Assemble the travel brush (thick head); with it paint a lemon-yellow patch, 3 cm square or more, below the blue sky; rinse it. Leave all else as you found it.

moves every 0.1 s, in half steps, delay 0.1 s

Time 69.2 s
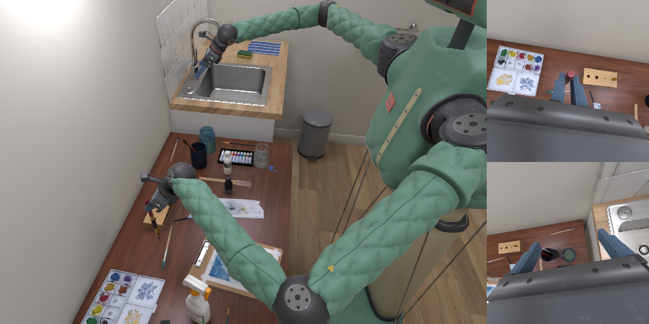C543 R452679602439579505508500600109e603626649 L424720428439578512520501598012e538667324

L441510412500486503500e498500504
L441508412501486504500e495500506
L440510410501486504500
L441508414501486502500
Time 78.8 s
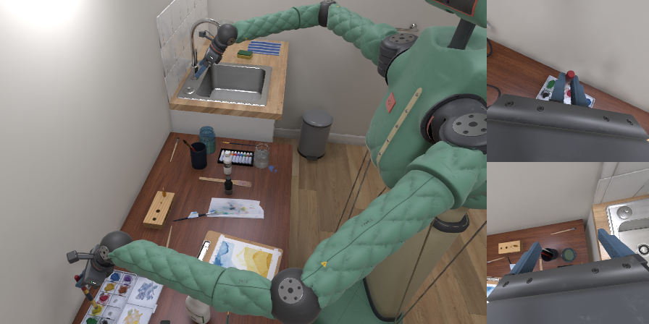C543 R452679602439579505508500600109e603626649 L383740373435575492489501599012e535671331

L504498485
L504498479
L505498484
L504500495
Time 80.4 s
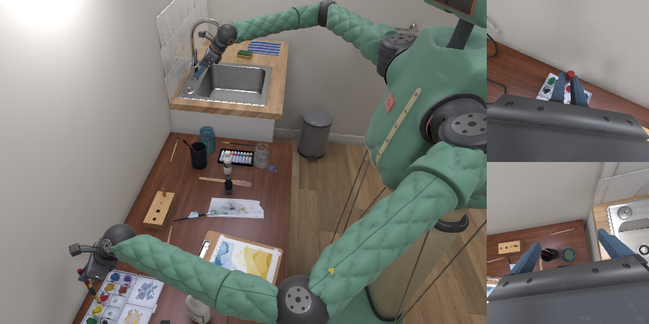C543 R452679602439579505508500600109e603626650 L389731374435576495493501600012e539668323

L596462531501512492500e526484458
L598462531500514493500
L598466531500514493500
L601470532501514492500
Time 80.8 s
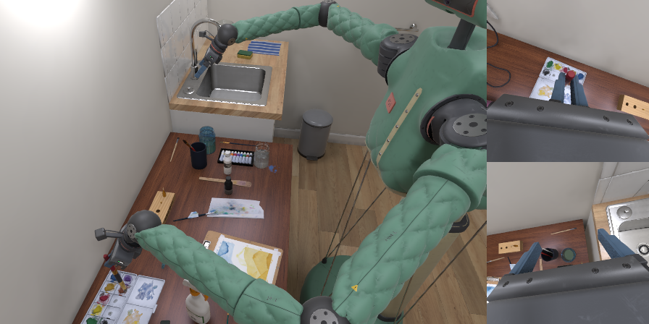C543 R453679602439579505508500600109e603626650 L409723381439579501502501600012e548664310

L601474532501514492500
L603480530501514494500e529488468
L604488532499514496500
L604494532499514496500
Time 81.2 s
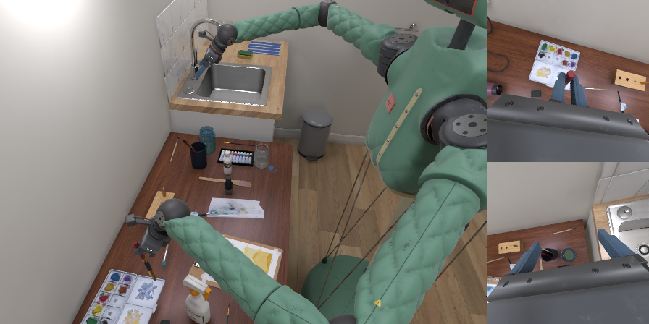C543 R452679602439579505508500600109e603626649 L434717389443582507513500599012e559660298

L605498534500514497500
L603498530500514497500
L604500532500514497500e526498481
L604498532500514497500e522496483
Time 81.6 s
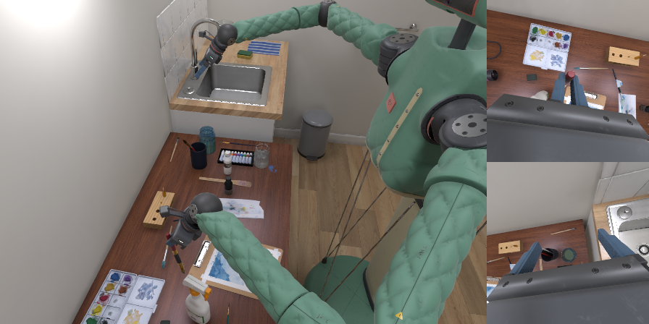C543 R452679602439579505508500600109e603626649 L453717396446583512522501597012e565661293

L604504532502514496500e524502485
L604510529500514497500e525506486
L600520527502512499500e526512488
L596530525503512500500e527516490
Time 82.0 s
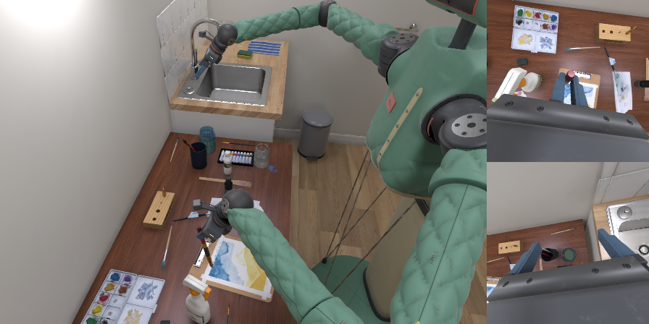C543 R452679602439579505508500600109e603626649 L475718403449584517532500595012e572660288

L595544524501512502500e528524491
L589552518502510503500e530526493
L582558516502508503500e530528493
L571556514502508503500
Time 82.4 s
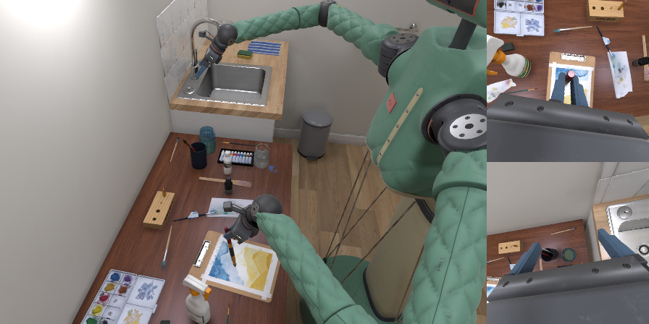C543 R452679602439579505508500600109e603626649 L497729409449583523540499591012e582665284

L550550510
L525542504501504502500
L508526501
L502508499500500500500
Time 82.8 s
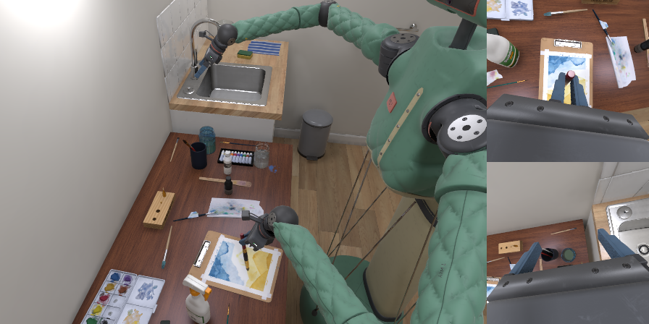C543 R452679602439579505508500600109e603626649 L506739412449582526544499590012e585669285

hold
hold
hold
L503498498
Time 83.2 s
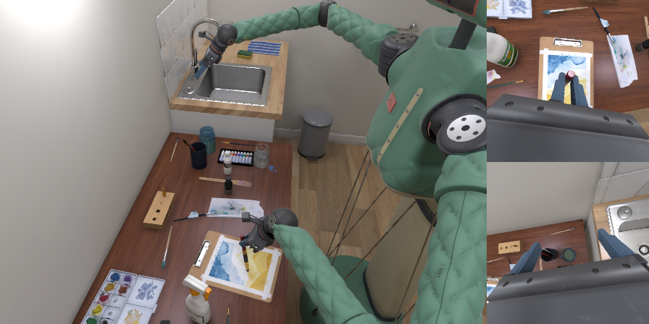C543 R452679602439579505508500600109e603626649 L506740412449582526544499590012e586670285

L503500498
L502502496
L500502497
L502502499
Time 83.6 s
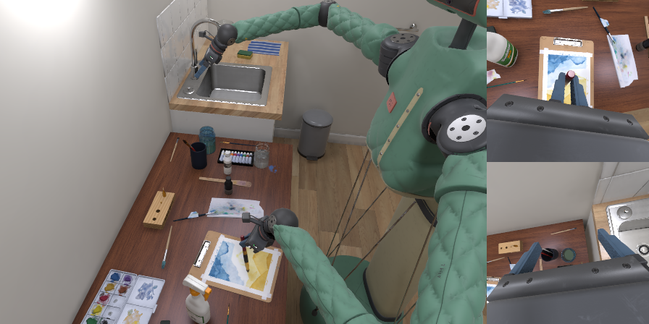C543 R452679602439579505508500600109e603626649 L506740411449582526544499590012e586670285

hold
L503502498
hold
L502502499
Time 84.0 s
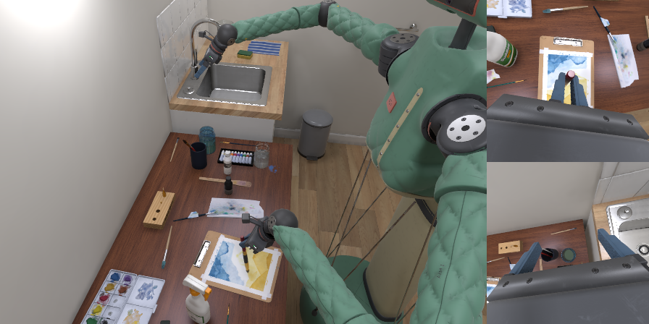C543 R452679602439579505508500600109e603626649 L506741411449582526544499590012e586671285

L502498499
hold
hold
hold
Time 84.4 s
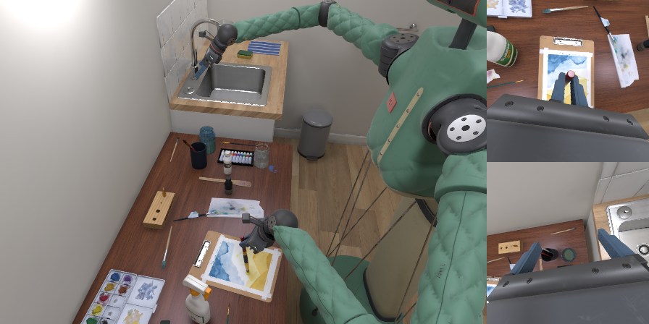C543 R452679602439579505508500600109e603626649 L506741412449582526544499590012e586671285

hold
hold
hold
hold
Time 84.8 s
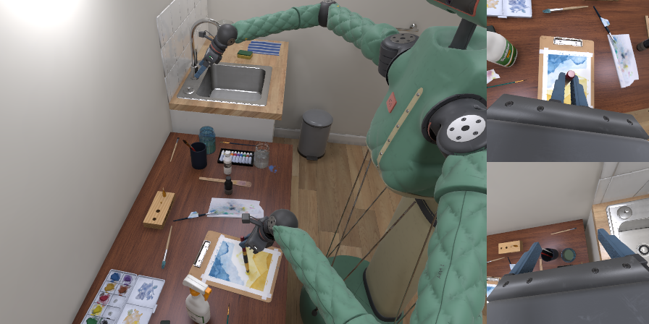C543 R452679602439579505508500600109e603626649 L506741412449582526544499590012e586671285

L504500505498500501500
L508500521
L512498533
L513498538
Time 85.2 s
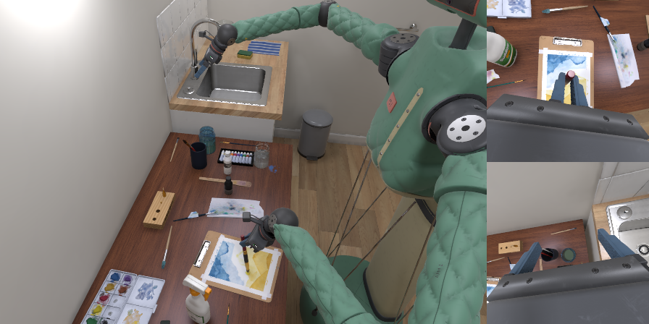C543 R452679602439579505508500600109e603626649 L507741413448582525544501590012e585672286

L511498532
L508498521
L504498502
L499500476
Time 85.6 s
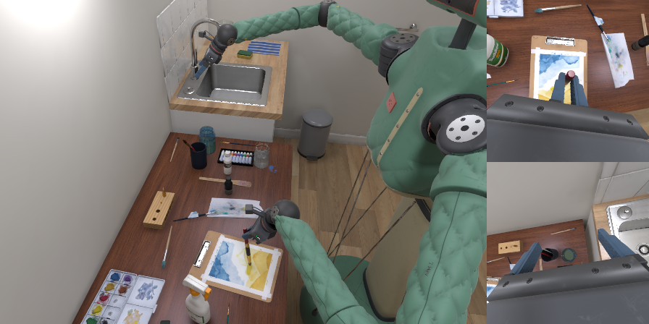C543 R452679602439579505508500600109e603626649 L508741421448582525544501590012e582677290

L496500458
L496498451
L494500459
L494500469
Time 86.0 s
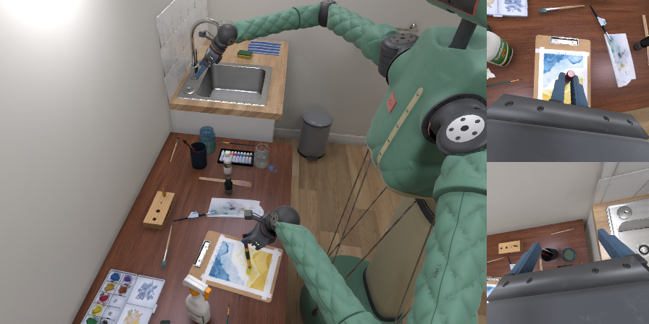C543 R453679602439579505508500600109e603626649 L508741414448582526544499590012e586673286

L501498492
L510498517
L518500534
L521498542
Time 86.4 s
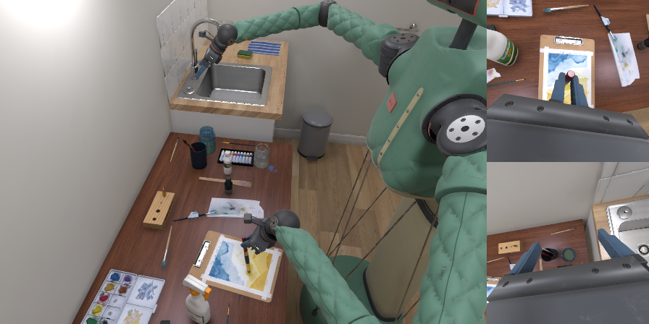C543 R452679602439579505508500600109e603626649 L508741412448582525544500590012e587672285

L519498536
L514498525
L507498502
L499500476
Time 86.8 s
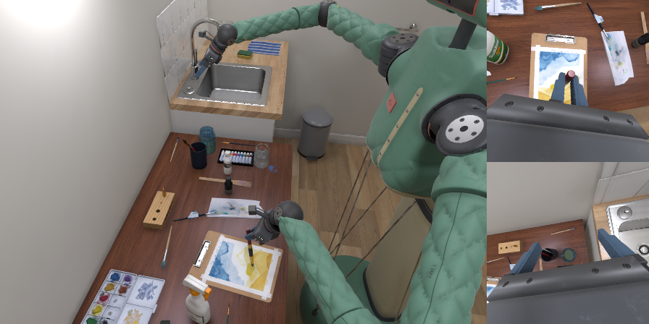C543 R452679602439579505508500600109e603626649 L511741420448582525544500590012e584678289

L496500458
L494498452
L494498459
L496500471
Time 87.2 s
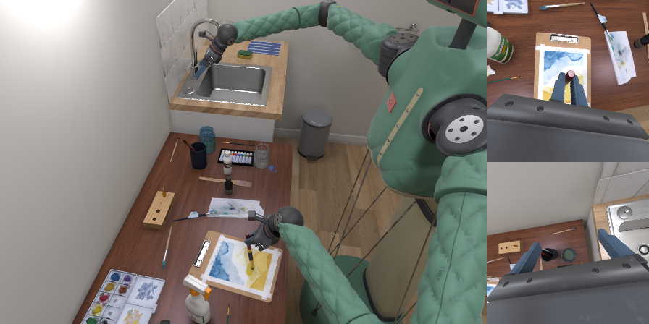C543 R452679602439579505508500600109e603626649 L510741413448582526544499590012e588674285

L502500493
L512498519
L519498536
L521498542
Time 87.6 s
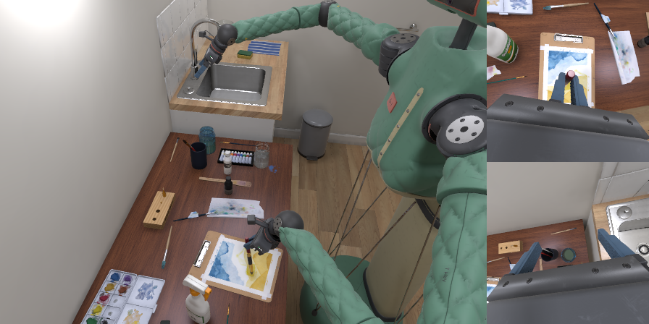C543 R452679602439579505508500600109e603626649 L510741411448582525544500590012e589673284

L516498535
L512498523
L508498504
L500498477
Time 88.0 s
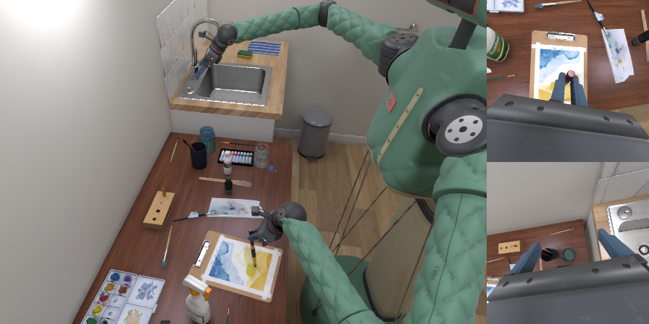C543 R452679602439579505508500600109e603626649 L513741419448582525544501590012e586678288

L496498458
L494498452
L496500461
L497500472
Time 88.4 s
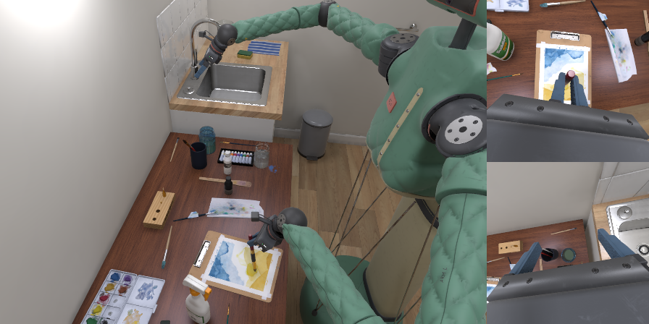C543 R452679602439579505508500600109e603626649 L512741411448582525544500590012e592673283

L502500493
L510500517
L518500534
L521500542
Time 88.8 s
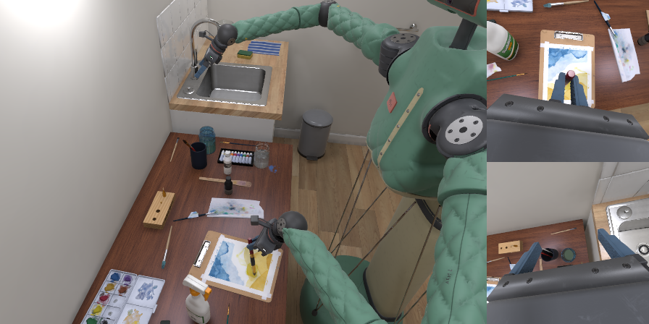C543 R452679602439579505508500600109e603626649 L513741411448582525544501590012e592674284

L519498536
L515498526
L506498505
L498500481
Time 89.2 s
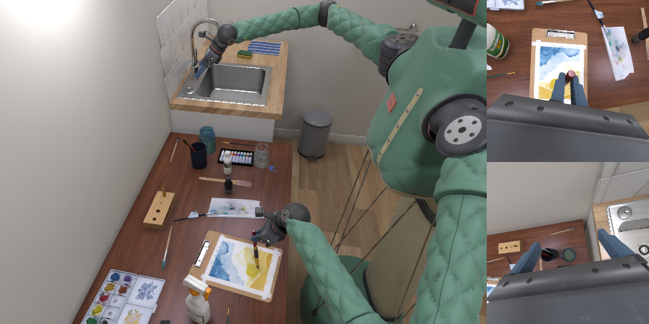C543 R452679602439579505508500600109e603626649 L516741418448582525544501590012e589679288

L494500465
L492498459
L491500464
L494500475
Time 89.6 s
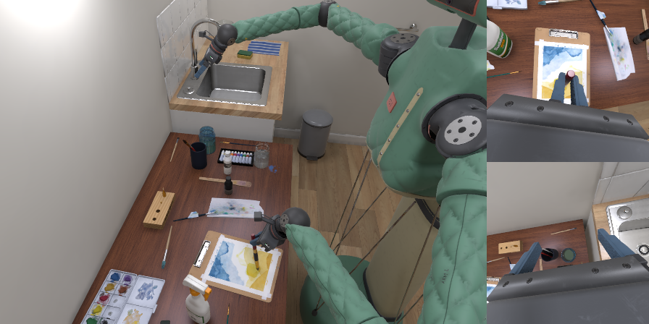C543 R452679602439579505508500600109e603626649 L515741413449582526544499590012e592675284

L496498485
hold
hold
hold
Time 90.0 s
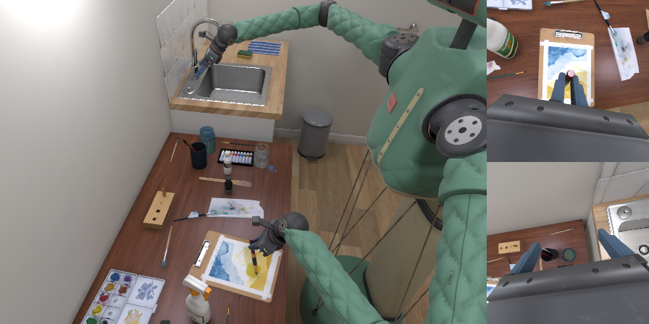C543 R452679602439579505508500600109e603626649 L514741409449582525544500590012e594673283

hold
L503476500
L503456508
L506452538500504500500
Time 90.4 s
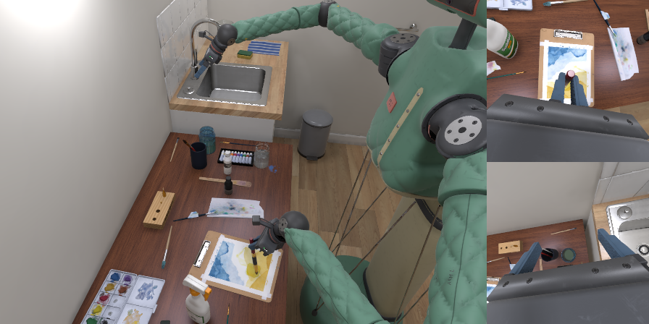C543 R452679602439579505508500600109e603626649 L514740410448582525544500590012e594673282

L508460571501506502500e443526540
L511466594501508502500
L510474600500510500500
L511474604501510502500e425550574
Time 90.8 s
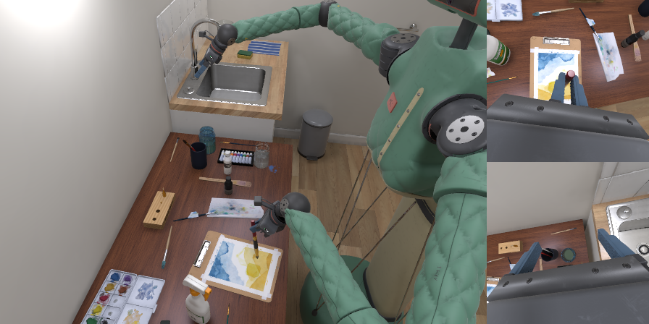C543 R452679602439579505508500600109e603626649 L515731423449582527547500588012e584678289

L512474606501510502500e422544579
L512474603501512502500
L513474600503510500500
L514474602503510500500e431536592
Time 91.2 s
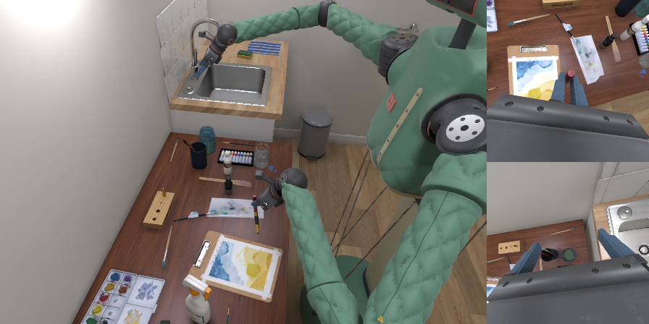C543 R452679602439579505508500600109e603626649 L516726447451581532554500584012e568688306

L512474603501510502500e431528594
L511474602501510502500e434524599
L511474602501510502500e440522600
L513474600501510502500e444518602
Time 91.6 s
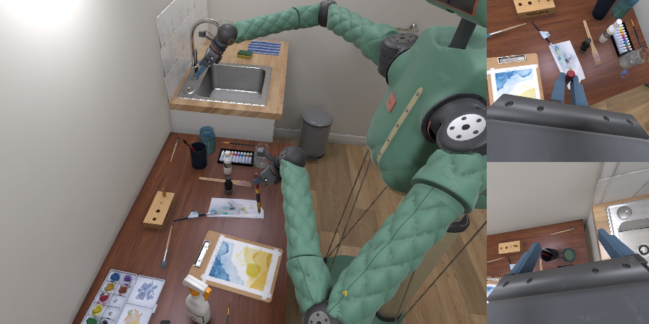C543 R452679602439579505508500600109e603626649 L518721470453581536560500580012e554695326

L515474604501510502500e445514606
L514474602501510502500
L511474604501512502500
L511474602500510500500
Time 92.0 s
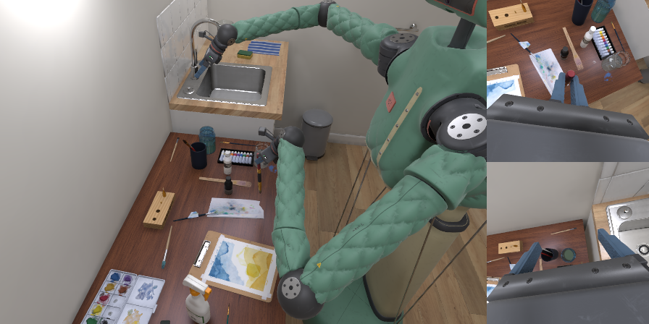C543 R452679602439579505508500600109e603626649 L521715496455580540567500574012e540699354

L514472602503510500500e462498606
L513472600503510500500e464492602
L513474600501510502500
L514474605501510502500
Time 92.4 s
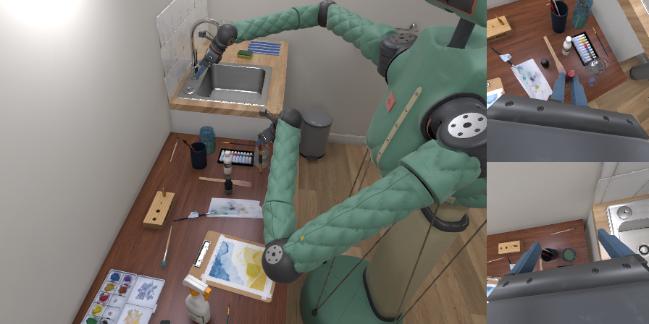C543 R452679602439579505508500600109e603626649 L522711516458580544572500570012e534698371

L512474603501510502500
L514472602501512502500
L514472602501512502500
L513474600503510500500
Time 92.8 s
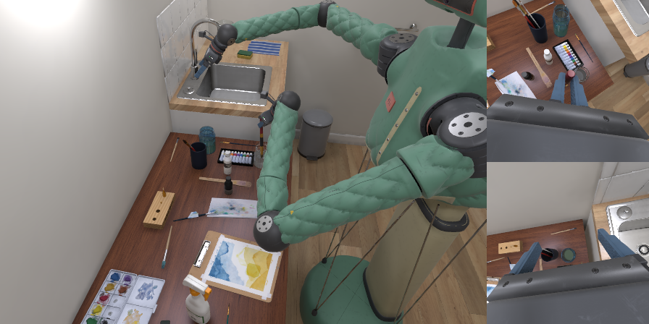C543 R452679602439579505508500600109e603626649 L524706539461579547577500563012e529696393

L512476596503508500500
L510484577501508502500
L508494554501506502500
L506510528
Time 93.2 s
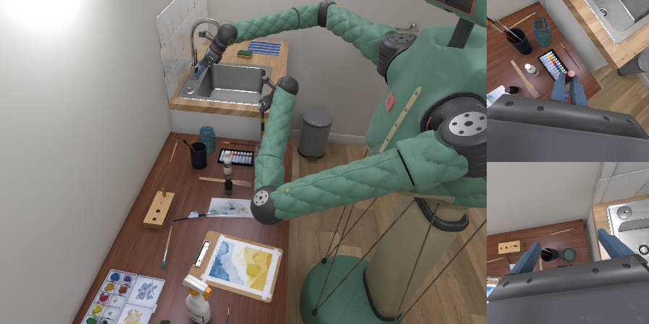C543 R452679602439579505508500600109e603626649 L526702560464579550581500558012e528693413

L504518509
L502512499
L502504496
hold
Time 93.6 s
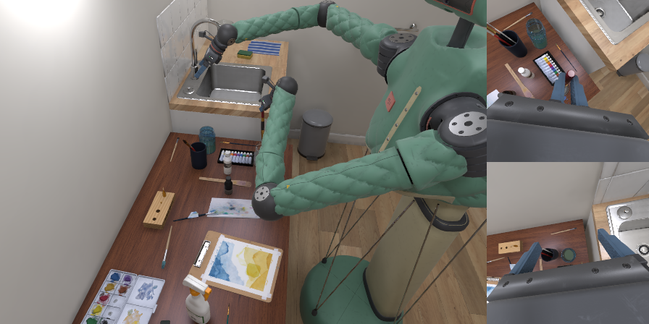C543 R452679602439579505508500600109e602626649 L526705564464578551582500557012e529694416

hold
L503520498
L503546498
L502568496
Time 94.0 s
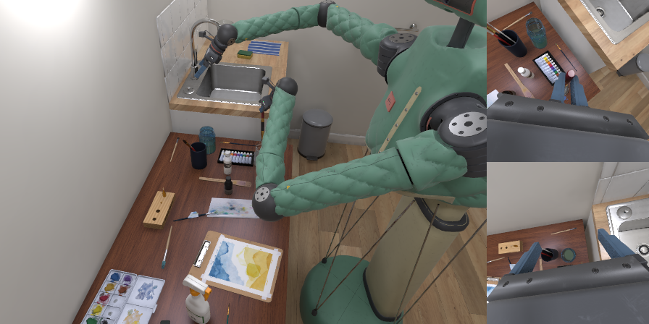C543 R452679602439579505508500600109e603626649 L527709564465579551582500557012e530696415

L502578496
L505578496e518526491
L505570496
L502550496
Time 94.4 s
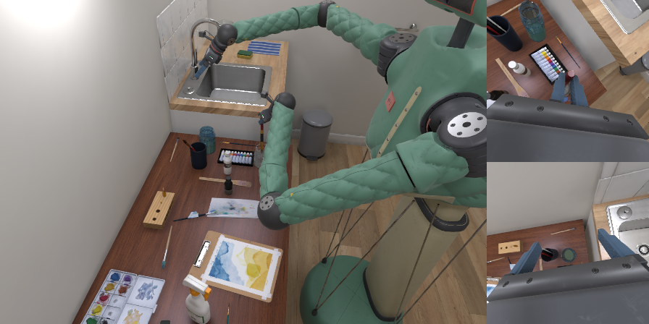C543 R452679602439579505508500600109e602626649 L527726564464578551582500557012e534702412

L502532496
L496512498
L492500499
L499496488
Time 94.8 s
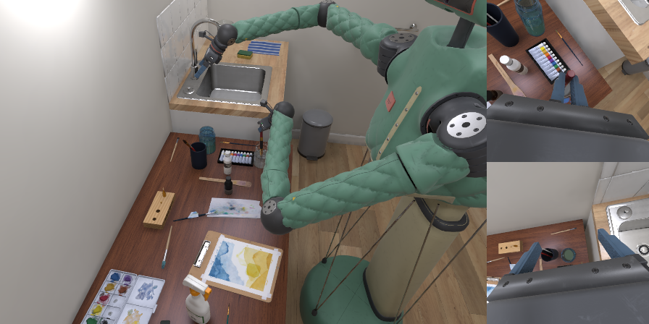C543 R452679602439579505508500600109e603626649 L526732564464579551582500557012e536704411

L510496480
L520496490
L524496509
L511496522
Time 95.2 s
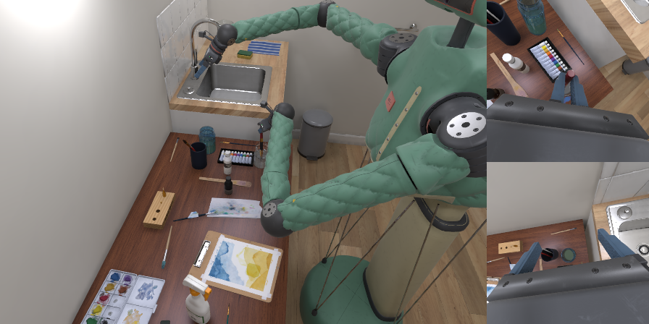C543 R452679602439579505508500600109e603626649 L527732562465578551582500557012e536705409

L494496525
L478496507
L476498485
L494496472
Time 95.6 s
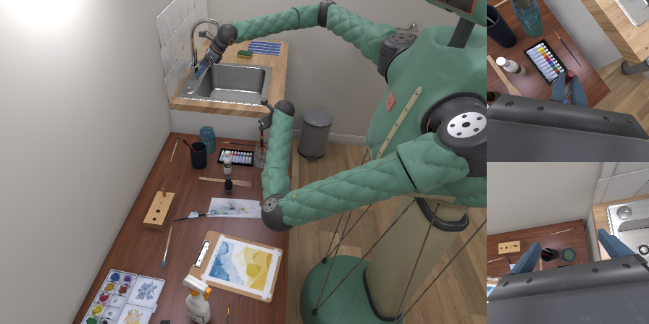C543 R452679602439579505508500600109e602626649 L526732566465579551582500557012e536704413

L514496472
L527496490
L527496510
L511496524
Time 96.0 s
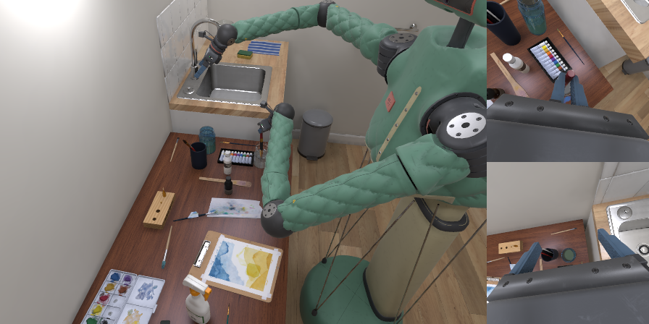C543 R452679602439579505508500600109e603626649 L528732562465578551582500557012e536705410

L491498524
L478498507
L476496485
L493494470
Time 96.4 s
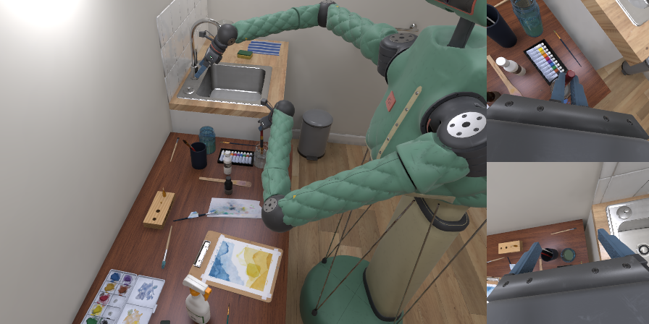C543 R452679602439579505508500600109e602626649 L526733566465579550582500557012e536704413

L516496471
L528496491
L527496512
L511498524
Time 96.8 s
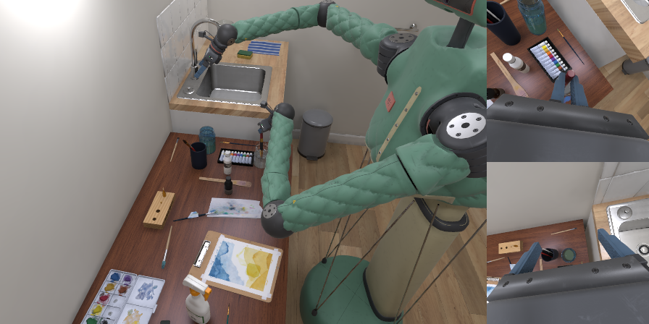C543 R452679602439579505508500600109e603626649 L527732561465578551582500557012e536705409

L491498524
L476498505
L475496484
L494496472e491492482
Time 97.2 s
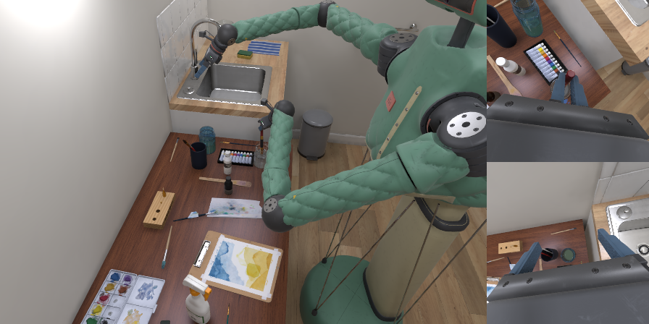C543 R452679603439579505508500600109e602626649 L526733566465579550582500557012e536705413

L514494472e496498485
L527496490
L528498511
L512498526
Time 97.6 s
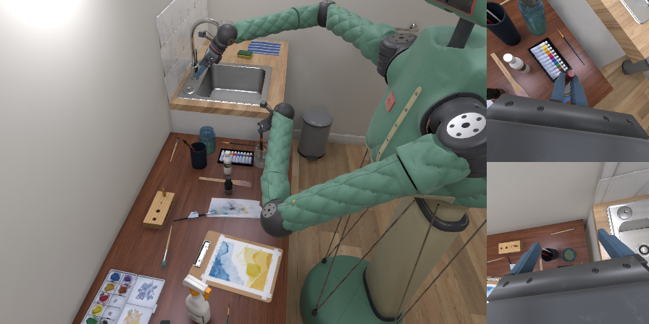C543 R452679602439579505508500600109e603626649 L527732561465578551582500557012e536705409

L491498524
L478496504
L478496484
L494496472
